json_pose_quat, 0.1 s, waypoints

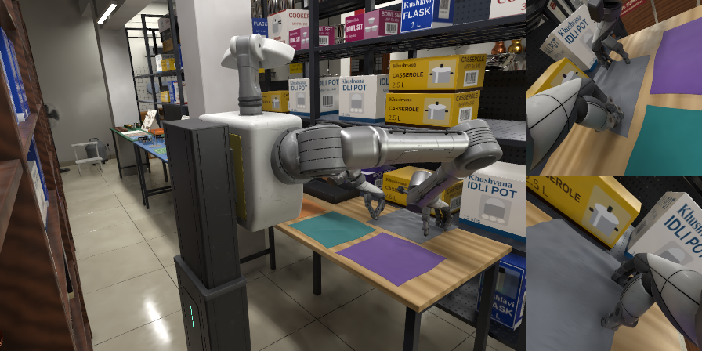R 736 -134 16, 1 0 -100, 100 -3 1, 74, tips 11 6 134, 25 96 136, 7 96 135, -11 90 131. L 638 59 32, 1 0 -100, -71 70 -1, 0, tips 19 -53 132, 28 -56 136, 7 -47 133, -11 -51 132. Base. Camera -399 -779 597, 50 82 -28, 84 -54 -6
{"right": {"position": [0.736, -0.134, 0.016], "rotation": [0.005, 0.717, 0.697, 0.002], "gripper": 0.074, "thumb": [0.011, 0.006, 0.134], "index": [0.025, 0.096, 0.136], "middle": [0.007, 0.096, 0.135], "ring": [-0.011, 0.090, 0.131]}, "left": {"position": [0.638, 0.059, 0.032], "rotation": [0.002, -0.385, 0.923, -0.003], "gripper": 0.000, "thumb": [0.019, -0.053, 0.132], "index": [0.028, -0.056, 0.136], "middle": [0.007, -0.047, 0.133], "ring": [-0.011, -0.051, 0.132]}, "base": [0.000, 0.000, 0.000]}

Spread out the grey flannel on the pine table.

{"right": {"position": [0.736, -0.134, 0.013], "rotation": [0.002, 0.716, 0.698, 0.001], "gripper": 0.075}, "left": {"position": [0.639, 0.059, 0.037], "rotation": [0.002, -0.384, 0.923, 0.001], "thumb": [0.018, -0.045, 0.134], "index": [0.026, -0.055, 0.136], "middle": [0.006, -0.055, 0.136], "ring": [-0.011, -0.055, 0.132]}, "base": [0.000, -0.001, 0.000]}
